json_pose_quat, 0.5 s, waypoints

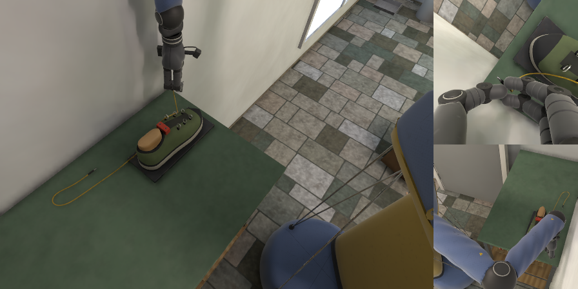R 716 -468 102, 0 0 -100, 7 100 0, 0, tips 0 -9 158, 15 6 160, -15 4 159. Base. Camera 585 218 792, -2 -54 -84, -100 -4 5
{"arm": {"position": [0.716, -0.468, 0.102], "rotation": [0.000, 0.037, 0.999, 0.002], "gripper": 0.000, "thumb": [0.000, -0.009, 0.158], "index": [0.015, 0.006, 0.160], "middle": [-0.015, 0.004, 0.159]}, "base": [0.000, 0.000, 0.000]}

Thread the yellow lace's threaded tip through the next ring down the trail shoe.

{"arm": {"position": [0.745, -0.445, 0.083], "rotation": [0.001, 0.054, 0.999, 0.002], "thumb": [0.000, -0.007, 0.157], "index": [0.015, 0.003, 0.158], "middle": [-0.015, 0.004, 0.158]}, "base": [0.000, 0.000, -0.001]}
